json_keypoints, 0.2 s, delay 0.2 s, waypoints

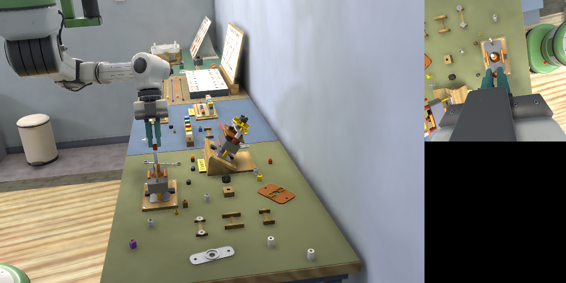R 579 68 155, 0 -41 -91, -100 0 0, 13. Base. Camera 658 -991 608, 8 91 -40, 99 -11 -6
{"arm": {"points": [578.9, 117.3, 264.1, 595.0, 68.5, 154.5, 562.4, 68.4, 154.6]}, "base": [0.0, 0.0, 0.000]}

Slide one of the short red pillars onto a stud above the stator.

{"arm": {"points": [576.9, 116.9, 253.2, 587.8, 68.3, 143.6, 567.8, 68.3, 143.5]}, "base": [0.6, -0.2, 0.000]}
